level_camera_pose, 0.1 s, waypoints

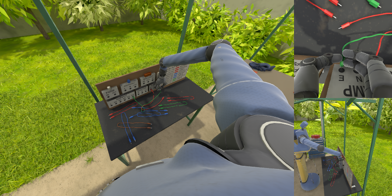R 150 821 853, -3 100 4, -85 -1 -52, 0, tips 0 -13 159, 15 8 160, -15 11 162. Base. Head -23 49. Camera 909, 0 76 65, 100 0 0
R537705463497600504415499448000t500500500i500500500m500500500 B500500500 E500500

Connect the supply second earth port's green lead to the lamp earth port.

R537705465497600505415500448000t500521485i500484489m500479488 E503500
